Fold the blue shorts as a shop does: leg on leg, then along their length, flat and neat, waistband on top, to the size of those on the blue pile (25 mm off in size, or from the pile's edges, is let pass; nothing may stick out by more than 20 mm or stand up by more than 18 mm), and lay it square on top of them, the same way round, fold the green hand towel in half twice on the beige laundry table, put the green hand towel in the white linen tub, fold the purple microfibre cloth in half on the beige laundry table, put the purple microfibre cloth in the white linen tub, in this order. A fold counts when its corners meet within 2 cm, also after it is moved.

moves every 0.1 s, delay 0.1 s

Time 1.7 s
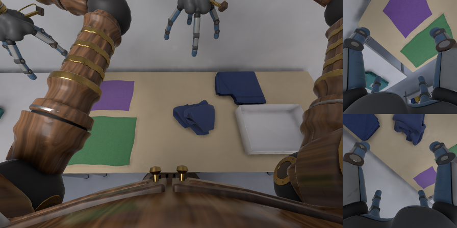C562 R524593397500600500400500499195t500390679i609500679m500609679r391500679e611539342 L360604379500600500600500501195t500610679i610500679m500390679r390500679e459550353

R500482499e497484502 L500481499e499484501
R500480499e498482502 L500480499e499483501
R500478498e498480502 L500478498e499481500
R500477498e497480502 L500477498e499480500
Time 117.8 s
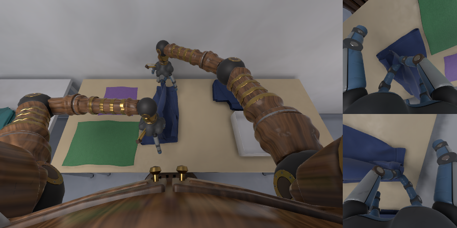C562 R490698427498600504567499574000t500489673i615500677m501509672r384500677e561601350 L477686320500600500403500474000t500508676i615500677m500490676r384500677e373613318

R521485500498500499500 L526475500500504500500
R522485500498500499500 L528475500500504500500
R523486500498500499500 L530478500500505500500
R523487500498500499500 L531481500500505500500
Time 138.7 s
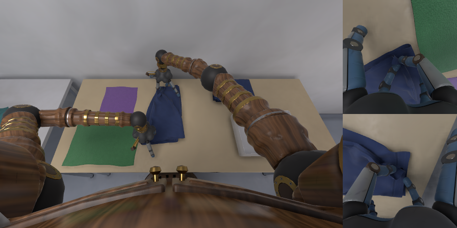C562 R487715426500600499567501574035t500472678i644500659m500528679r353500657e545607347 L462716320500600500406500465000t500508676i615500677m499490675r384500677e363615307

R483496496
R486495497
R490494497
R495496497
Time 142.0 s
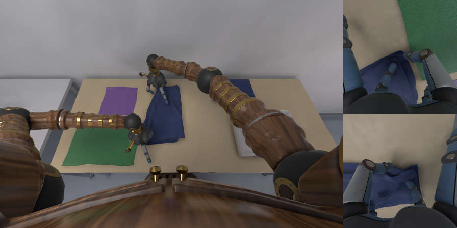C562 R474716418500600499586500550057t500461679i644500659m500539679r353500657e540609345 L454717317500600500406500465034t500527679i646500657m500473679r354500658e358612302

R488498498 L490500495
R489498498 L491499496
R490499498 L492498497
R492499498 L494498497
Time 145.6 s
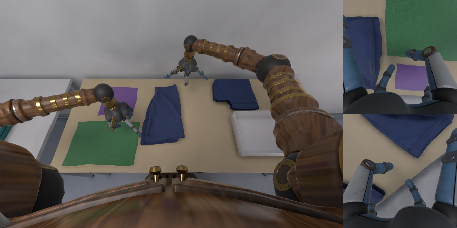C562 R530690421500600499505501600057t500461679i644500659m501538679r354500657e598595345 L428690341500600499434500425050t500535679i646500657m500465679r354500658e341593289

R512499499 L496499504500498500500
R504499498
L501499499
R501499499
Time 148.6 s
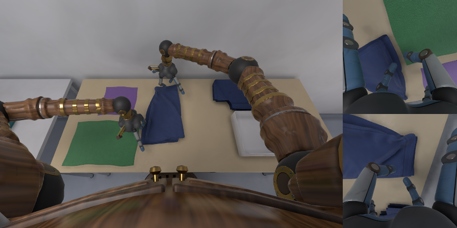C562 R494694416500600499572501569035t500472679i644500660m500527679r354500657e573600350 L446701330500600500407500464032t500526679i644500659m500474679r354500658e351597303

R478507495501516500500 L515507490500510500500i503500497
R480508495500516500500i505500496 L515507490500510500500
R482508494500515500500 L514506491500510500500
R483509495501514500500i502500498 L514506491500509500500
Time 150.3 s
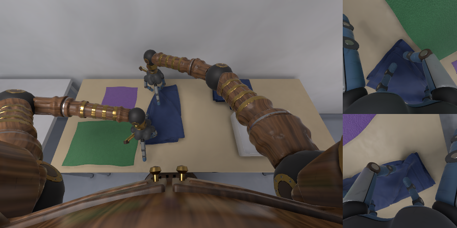C562 R473705412500600499598500518035t500472679i646500657m500527679r354500657e550606347 L461710321500600500400500499032t500526679i644500660m500474679r354500658e364603315

L500507499
L501509498
L501510498
L500511499
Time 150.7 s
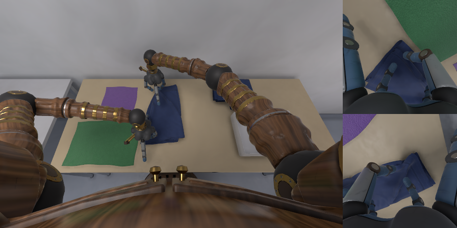C562 R473705412500600499598500518035t500472679i646500657m500527679r354500657e550606347 L461713321500600500400500499032t500526679i644500660m500474679r354500658e364605315

L500511499
L501510499
L501507499
L501505499t500497500i502500498m500502500
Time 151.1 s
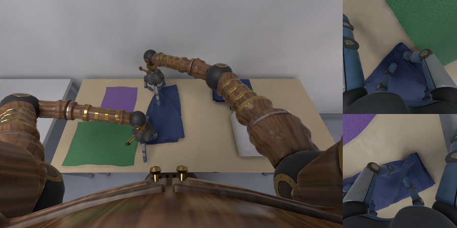C562 R473705412500600499598500519035t500472679i646500657m500527679r354500657e550606347 L461718321500600499400500499032t500526679i644500660m500474679r354500658e365607314

L500502499t500494497i501500499m500509496r502500502
L499500499t500487494i498500502m500520490r507500506
L498500499t500480488i496500504m500530481r508500506
L498500499t500478486i493500506m500531478r508500506
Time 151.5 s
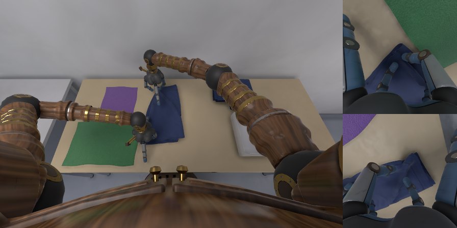C562 R473705412500600499598500519035t500472679i646500657m500527679r354500657e550606347 L460719321500600499400500499016t500519676i642500661m500484675r357500660e365608314

L499499499i492500506m500522484r508500506
L499499499i492500506r508500505
L499499499t500484489i493500505r508500505
L498499499t500482488i495500504m500523483r508500505
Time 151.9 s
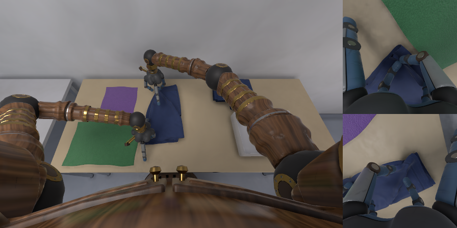C562 R473705412500600499598500519035t500472679i646500657m500527679r354500657e550606347 L459719321500600500400500499000t500513673i633500668m500494670r367500668e364608313

L498498499t500481488m500523483r508500505
L499498499i499500500r509500505
L498498499t500480487m500525481r508500504
L498499499r506500503
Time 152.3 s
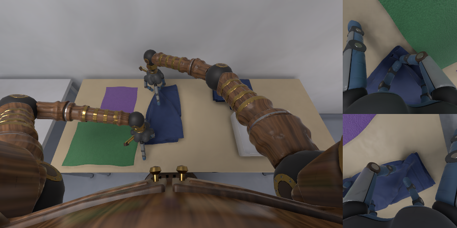C562 R473705412500600499598500519035t500472679i646500657m500527679r354500657e550606347 L458719321500600500400500499000t500512674i626500673m500494671r377500674e364607313

L499499499t500480486r504500502
Lm500526479r503500501
hold
hold
L501497499t500480486i506500496
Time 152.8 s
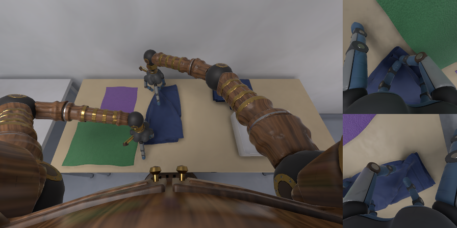C562 R473705412500600499598500519035t500472679i646500657m500527679r354500657e550606347 L457719321500600500400500499000t500512675i623500675m500493672r385500677e363606312

L500495499
L499493499
L499492498
L498494498
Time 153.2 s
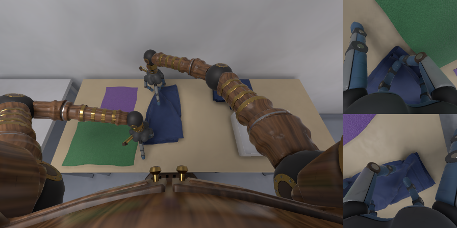C562 R473705412500600499598500519035t500472679i646500657m500527679r354500657e550606347 L457717321500600500400500499000t500511675i624500674m500493672r385500677e362605312

L497496498
L495497497
L494497497
L493498497
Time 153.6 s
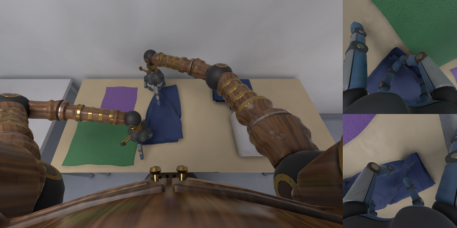C562 R473705412500600499598500519035t500472679i646500657m500527679r354500657e550606347 L455715320500600500400500499000t500511675i624500674m500493672r385500677e360603311

L493498496
L494498496
L495499497
L497500498
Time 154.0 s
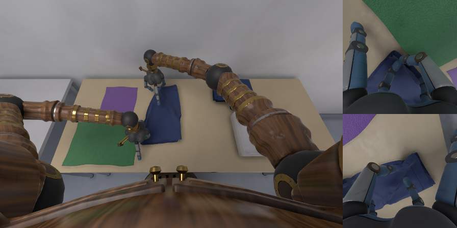C562 R473705412500600499598500519035t500472679i646500657m500527679r354500657e550606347 L452714319500600500400500499000t500511675i624500674m500493672r385500677e358601309

hold
L501499499
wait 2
L499500498
L497501498
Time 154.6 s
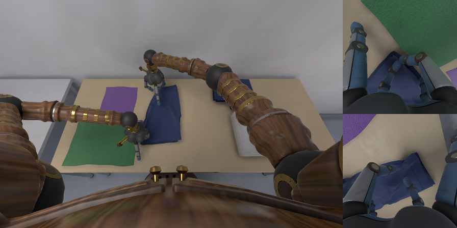C562 R473705412500600499598500518035t500472679i646500657m500527679r354500657e550606347 L451715319500600500400500499000t500511675i624500674m500493672r385500677e357601309

L497501498
L497502498
L497503498
L498504499
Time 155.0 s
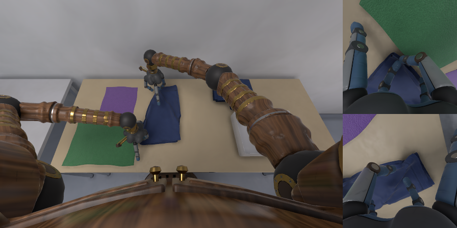C562 R473705412500600499598500519035t500472679i646500657m500527679r354500657e550606347 L449716319500600500400500499000t500511675i624500674m500493672r385500677e356601308

L500504499
L501503499
hold
hold
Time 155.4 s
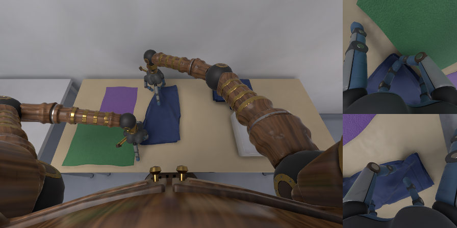C562 R473705412500600499598500519035t500472679i646500657m500527679r354500657e550606347 L449717319500600499400500499000t500511675i624500674m500493672r385500677e356602307

hold
Lt500482488i507500496m500523482r497500499
Lt500493495i507500495m500509493r486500493
L500500499t500506502i515500489m500492504r480500489
Lt500510504i520500484m500485507r479500487
Lt500511505i520500485m500483508r483500487
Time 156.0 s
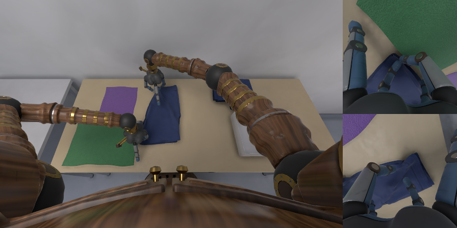C562 R473705412500600499598500519035t500472679i646500657m500527679r354500657e550606347 L449718319500600500400500499000t500512675i627500672m500493672r372500671e356602307

Lt500506503m500490504r489500491
L501499499t500504501i507500494m500495501
L500498499t500502500i502500498
L499498499t500504500m500496500
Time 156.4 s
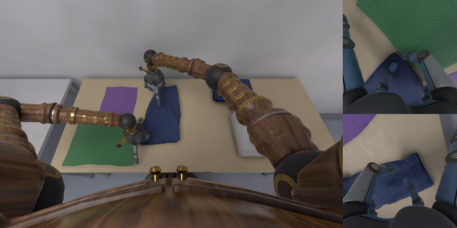C562 R474705412500600499598500519035t500472679i646500657m500527679r354500657e550606347 L449718319500600500400500499026t500523679i646500658m500477679r355500658e356602307

L498498499e498495501
L498495499t500504500m500496500e498493502
L498492500e497492501
L499492500e498494501
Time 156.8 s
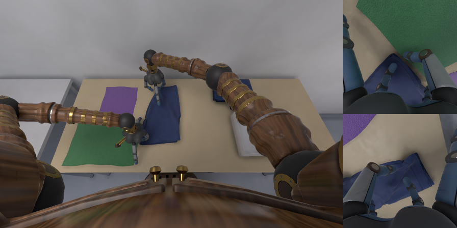C562 R474705412500600499598500519035t500472679i646500657m500527679r354500657e550606347 L448717319500600500400500499034t500527679i646500658m500473679r355500658e355600307

Le499497501
hold
hold
R505493500500498501500t500499500m500502500 L500491501500498500500
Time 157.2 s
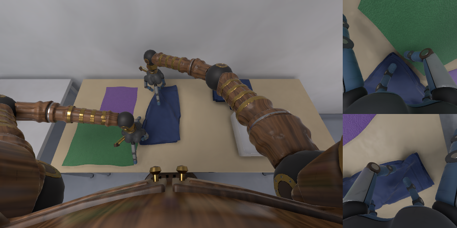C562 R474705412500600499598500519035t500472679i646500657m500527679r354500657e550606347 L447715319500600500400500499037t500529679i646500657m500472679r355500658e355599307

R509487502500495501500 L499482503500496500500
R514483504500493500500 L498478506501495500500
R516483505500492500500 L496477509501494500500
R519487505500491500500 L494479513500492500500
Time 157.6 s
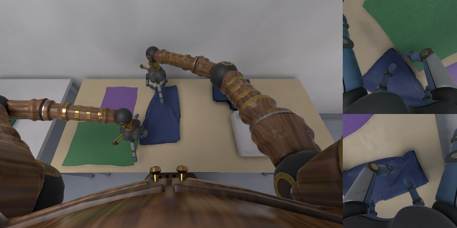C562 R478700414500600499596500527038t500471679i646500657m500529679r354500657e555605348 L446707321500600500400500493037t500529679i646500657m500472679r355500658e353595306

R523491504500490500500e516494503 L493482515500491500500
R527493504500490500500e519494503 L491483519500491500500
R530494504500490500500e520496501 L489483522500491500500
R532495503500490500500e522498499 L487484526500491501500
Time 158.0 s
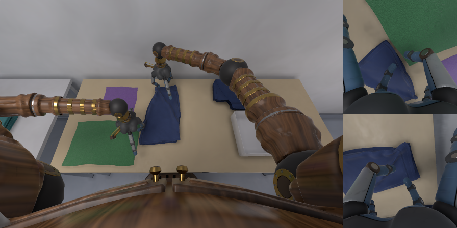C562 R488696416500600500591500541038t500471679i646500657m500529679r354500657e564602350 L442699329501600500402501479037t500529679i646500657m500472679r355500658e349590304

R534495503500490500500e522498499 L486485529500491501500
R535496503499489500500e523498498 L485487531500491500500
R536497503499489500500e523498497 L483489533500490500500
R537497503500490500500e523499497 L482491534501491500500
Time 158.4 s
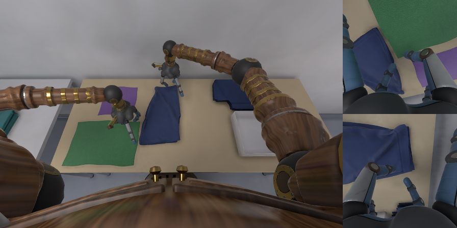C562 R503694418500600499583500556038t500471679i646500657m500529679r354500657e576601349 L435693343500600499406500466037t500529679i646500657m500472679r355500658e347584304

R536497502500491500500e522498496 L482492534501492500500
R534498501500492500500e520499496 L483494532500492500500
R532498501500493500500e518499496 L484496530500493500500
R528499500499494500500e514499496 L486498527501495501500
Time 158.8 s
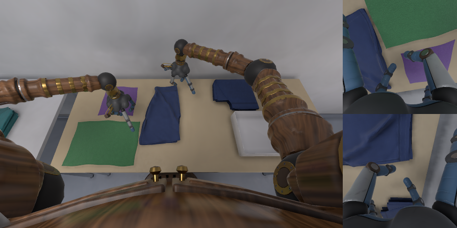C562 R518694419500600500575500567038t500471679i646500657m500529679r354500657e589600346 L427690358501600499411500454037t500529679i646500657m500472679r355500658e346581304

R522499500499495500500 L488498521501496501500
R513499499500497500500 L494498511501497500500
L499499503
hold
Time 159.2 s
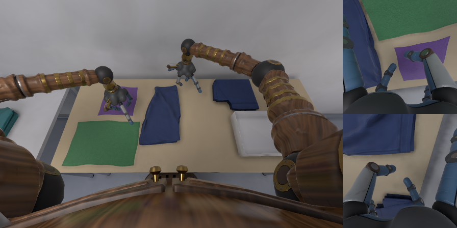C562 R525694419500600499570501571038t500471679i646500657m500529679r354500657e595600344 L423690366500600499414500449037t500529679i646500657m500472679r355500658e347581305

hold
Rt500499500
Rt500488504i495500505m500511504r505500504
Rt500464507i483500512m500538507r516500512
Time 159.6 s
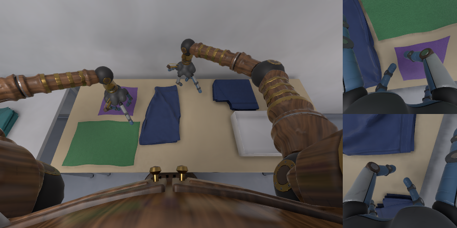C562 R525694419500600499570501571039t500470679i646500657m500529679r354500658e595600344 L423690366500600500414500449037t500529679i646500657m500472679r355500658e347581305

Rt500444505i472500518m500563504r528500518
Rt500442498i470500516m500566496r529500516
Rt500457493m500545492r521500510
Rt500476493
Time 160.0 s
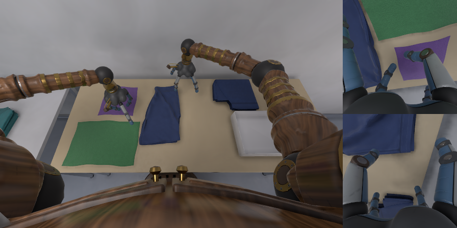C562 R525694419500600499570501571171t500406684i616500676m500597683r384500676e595600344 L423690366500600500414500449037t500529679i646500657m500472679r355500658e347581305

hold
hold
hold
Lt500501500m500499500
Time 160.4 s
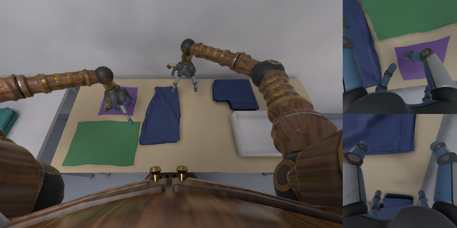C562 R525694419500600499570501571195t500390679i610500678m500610679r390500679e595600344 L423690366500600500414500449037t500529679i646500657m500472679r355500658e347581305

Lt500512503i495500504m500488503r504500503
Lt500537507i484500512m500462507r516500511
Lt500556505i472500518m500437504r527500517
Lt500557498i471500516m500434496r529500516
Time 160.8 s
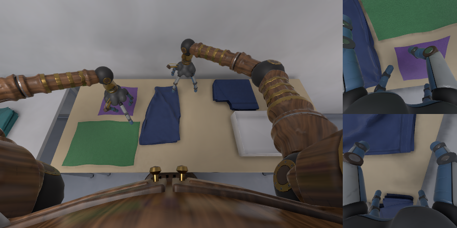C562 R525694419500600499570501571195t500390678i610500678m500610679r390500679e595600344 L423690366500600500414500449088t500555686i636500665m500447685r365500665e347581305

Lt500543492i479500510m500455492r520500510
Lt500524493
Lr504500502
hold
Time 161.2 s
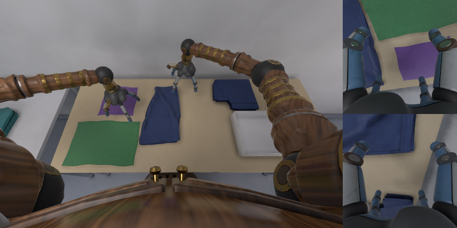C562 R525694419500600499570501571195t500390678i610500678m500610679r390500679e595600344 L423690366500600500414500449195t500608679i610500679m500392679r389500678e347581305

hold
R501499498500497500500t500504500i496500500m500497500r503500500 L503499502500501500500t500493500i497500500m500503500r503500500
R502500498500494500500t500510500i491500500m500491500r509500500 L505500504500502500500t500486500i491500500m500509500r509500500
R502500498500493500500t500513500i487500500m500488500r512500500 L505501506500502500500t500488500i488500500m500512500r511500500
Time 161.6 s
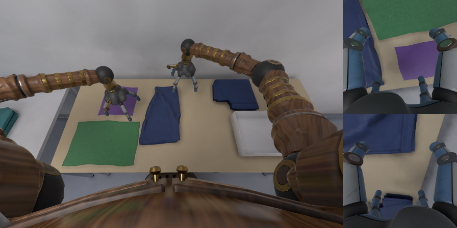C562 R525694419500600499568501573195t500393679i607500679m500607679r393500679e595600344 L424690366500600500413500450193t500605679i607500679m500393679r392500679e347581305

R502500497500492500500t500510500i488500500m500488500r511500500 L505501506500502501500t500492500i489500500m500511500r511500500
R502499497500492500500t500507500i488500500m500489500r511500500 L506500506500503501500t500495500i489500500m500511500r511500500
R502499497500491500500t500505500i488500500m500489500r511500500 L507500507500503500500t500496500i489500500m500511500r511500500
R502499497500490500500t500505500i488500500m500488500r511500500 L507501508500503500500t500495500i489500500m500511500r511500500e508501511
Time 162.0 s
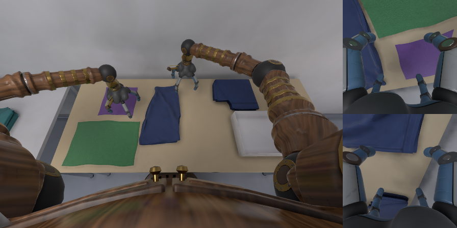C562 R526694418500600499558501581166t500406679i591500679m500592679r408500679e596600344 L426691369500600500411500454165t500593679i592500679m500408679r408500679e350582309

R502500498500490500500t500506500i488500500m500488500r511500500 L507501508501503500500t500494500i489500500m500511500r511500500e509500512
R501500498500490500500t500508500i488500500m500488500r512500500 L508501508501503500500t500493500i489500500m500512500r511500500
R501500497500489500500t500509500i488500500m500488500r512500500 L508501509500503500500t500492500i488500500m500512500r511500500
R502500497500488501500t500509500i488500500m500488500r512500500e498497502 L508501510500503500500t500491500i488500500m500512500r511500500
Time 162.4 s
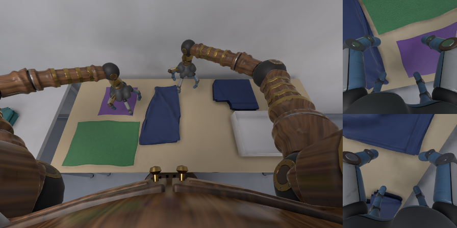C562 R526694417500600499544501590142t500415679i576500679m500577679r422500679e596599344 L429692374500600500409500458143t500585679i578500679m500423679r421500679e353582313

R502500498500488501500t500509500i488500500m500488500r512500500 L508501510500504500500t500491500i488500500m500512500r511500500
R501499498500488500500t500509500i488500500m500488500r512500500 L508501510500504500500t500491500i488500500m500512500r512500500
R501500498500487500500t500509500i488500500m500488500r512500500 L509501510501504500500t500491500i488500500m500512500r512500500
R501500498500487500500t500511500i488500500m500488500r512500500 L509501511501504500500t500490500i488500500m500512500r512500500
